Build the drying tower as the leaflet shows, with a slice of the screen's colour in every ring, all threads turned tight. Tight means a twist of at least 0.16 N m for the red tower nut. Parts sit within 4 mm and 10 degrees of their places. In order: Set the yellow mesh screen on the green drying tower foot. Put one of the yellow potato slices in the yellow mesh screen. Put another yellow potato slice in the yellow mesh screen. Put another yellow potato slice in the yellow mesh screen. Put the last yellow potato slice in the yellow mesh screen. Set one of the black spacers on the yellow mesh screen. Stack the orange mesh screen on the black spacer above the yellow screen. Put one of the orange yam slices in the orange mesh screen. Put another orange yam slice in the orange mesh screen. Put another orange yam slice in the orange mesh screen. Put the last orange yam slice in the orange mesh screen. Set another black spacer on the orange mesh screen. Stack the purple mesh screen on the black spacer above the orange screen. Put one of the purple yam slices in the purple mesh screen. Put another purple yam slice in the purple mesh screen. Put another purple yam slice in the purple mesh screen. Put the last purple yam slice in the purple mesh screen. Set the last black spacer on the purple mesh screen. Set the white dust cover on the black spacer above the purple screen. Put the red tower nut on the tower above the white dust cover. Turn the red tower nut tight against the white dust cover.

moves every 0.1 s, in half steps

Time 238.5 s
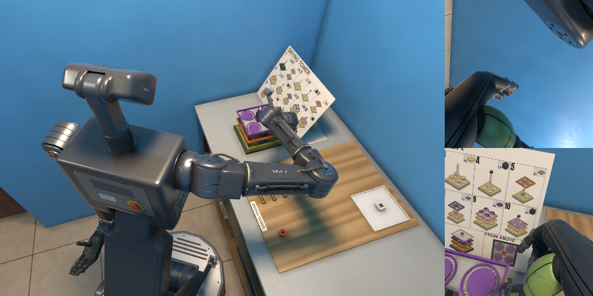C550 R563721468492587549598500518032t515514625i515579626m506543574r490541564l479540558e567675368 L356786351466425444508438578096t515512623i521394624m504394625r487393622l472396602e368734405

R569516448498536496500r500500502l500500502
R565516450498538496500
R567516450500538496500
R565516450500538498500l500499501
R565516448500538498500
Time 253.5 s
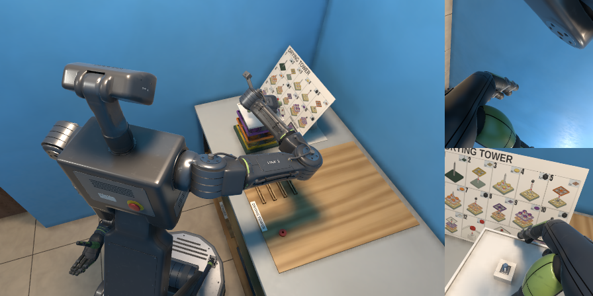C550 R540711483485587547596501528096t515488623i524603625m506606626r490540566l479539560e561680387 L356786351466425444508438578096t515512623i521394624m504394625r487393622l472396602e368734405

hold
hold
hold
hold
R503478494500498500500t500513502i500496500m500493500e507484495
R507460487498496500500t500518502i500491500m500488500
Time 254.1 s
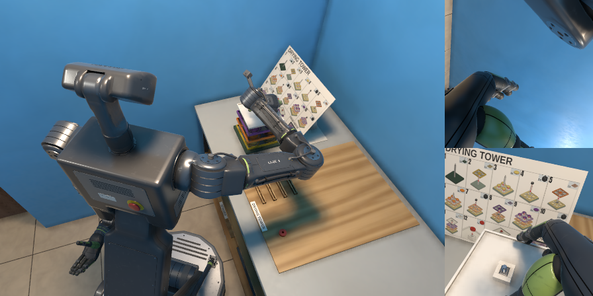C550 R541708482485587547596501529089t515495624i523597627m506602626r490540566l479539560e562679386 L356786351466425444508438578096t515512623i521394624m504394625r487393622l472396602e368734405

R521456466494486499500m500489500
R533466445490474497500t500511500i501496498m500489500
R536478437488468497500t500511500i501493499m500488500
R531492441488464497500t500511500i500490500m500488500
R527500444488464497500t500504500i500489500m500488500
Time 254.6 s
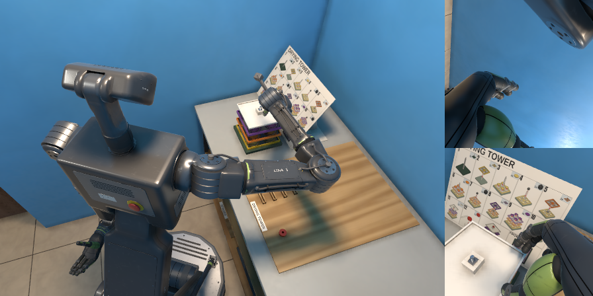C550 R549703468477591534585502553053t515515625i524584626m506582626r490540566l479539560e568671370 L356786351466425444508438578096t515512623i521394624m504394625r487393622l472396602e369734405

R523504446488464497500t500502500i500490500m500495500
R521506446488462497500t500502500i500495500m500495500
R521508444488462495500i500497500
R519510443488464495500t500501499i500498499m500497499
R517512443490464495500t501506499i500495499m500496499r500500498l500500499
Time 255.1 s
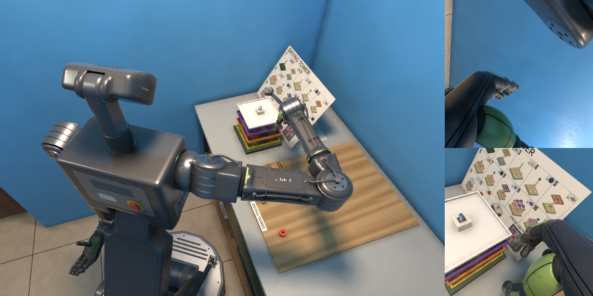C550 R555706452472595515563506578043t515517624i524575625m506575625r490540566l479539560e569663351 L356786351466425444508438578096t515512623i521394624m504394625r487393622l472396602e369734405

R515514443492462495500t500501500i500499500m501500500r500499500l501500500
R513516443492462495500i500501500m500501500r500500501l501500500
R511518445492462495500r500500501l500500501
R511518445495462493500t500499500i500501500m500501500
R509518445495462493500
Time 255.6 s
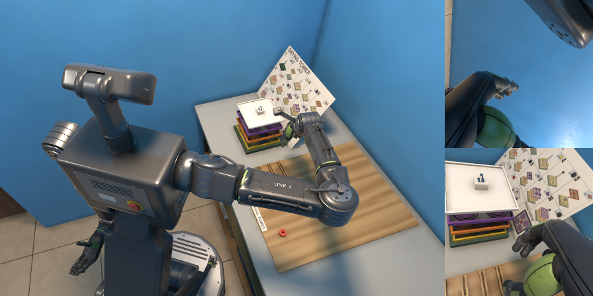C550 R559711436475597500533509594043t515518624i524576625m506575625r490540566l478539560e566656338 L356786351466425444508438578096t515512623i521394624m504394625r487393622l472396602e369734405

R507518444497462494500
R505520446499462492500
R503520446501462492500
R501520446501462492500
R501520448501462492500
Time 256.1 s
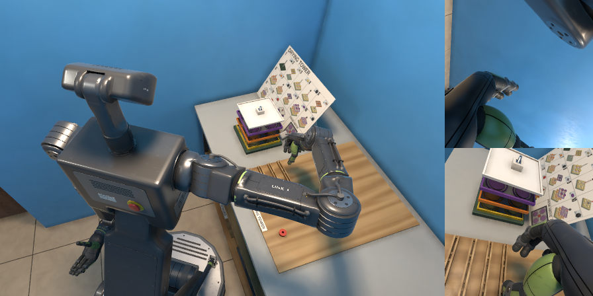C550 R561717421483598492499508600043t515518624i524576625m506576625r490540566l478539560e562649329 L356786351466425444508438578096t515512623i521394624m504394625r487393622l472396602e369734405

R500520450503462492500e487494471
R498522450505462492500
R496522449505462492500
R496520449505462494500
R496520451507462495500
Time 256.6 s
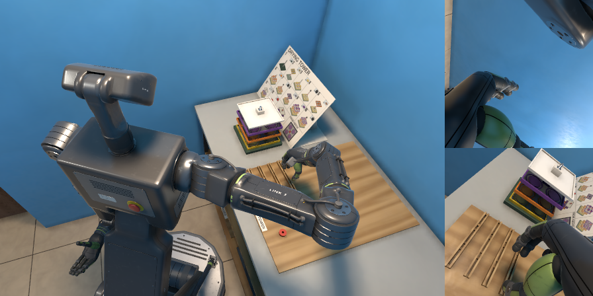C550 R561723407493599492465505594043t515518624i524576625m506576625r490540566l478539560e559647322 L356787351466425444508438578096t515512623i521394624m504394625r487393622l472396602e368734405

R496522451507462495500
R494524451506460497500
R494524451506460499500
R494524451504462498500
R492524451504462498500
